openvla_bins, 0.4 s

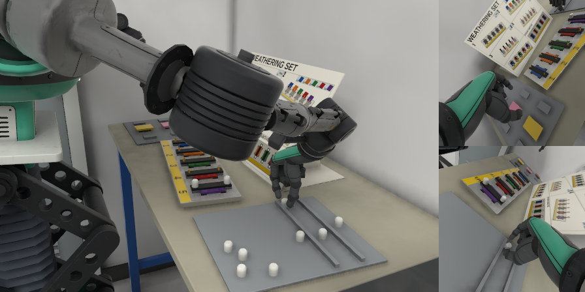R 137 108 809, 0 94 35, -43 -32 85, 15, tips 15 26 124, 15 68 126, 6 43 74, -10 40 66, -21 39 59. L -195 -176 1192, 0 94 35, -99 -4 10, 35, tips 15 -12 124, 15 -81 126, 7 -43 74, -10 -40 66, -21 -39 60. Base. Camera 413, 0 -94 -35

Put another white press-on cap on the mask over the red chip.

128 130 129 128 128 128 13 128 132 128 128 123 128 128 128 128 128 128 128 128 128 128 128 128 128 128 128 128 94 128 128 128 128 128 128 128 128 128 128 128 128 128 128 128 128 128 128
